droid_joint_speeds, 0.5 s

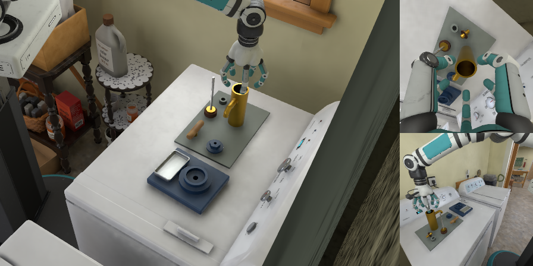R joints -10 65 48 0 66 55, 774 130 196, 0 0 -100, 71 -71 0, 78, tips 0 -46 147, 44 -14 147, 28 38 146, -28 38 147, -45 -14 147. Torso joints 918. Base. Camera 791 -1041 1190, -8 68 -73, 98 17 5

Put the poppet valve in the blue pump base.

[0.00, 0.08, 0.02, 0.01, -0.12, -0.01, 0.57, 0.000, 0.015, -0.002, -0.016, 0.004, -0.002, -0.009, -0.011, -0.002, 0.010, -0.012, -0.002, 0.015, 0.006, -0.002, 0.000, 0.000, 0.000, 0.000]
